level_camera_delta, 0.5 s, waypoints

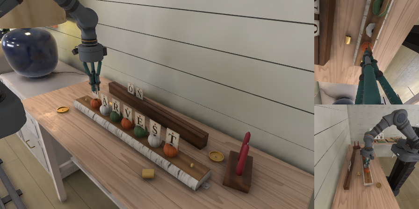R -274 424 898, 0 100 0, 29 0 -96, 7. Base. Camera 570, 1 49 87, 100 -3 0

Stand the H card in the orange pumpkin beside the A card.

R498515499500500501498 B500500500
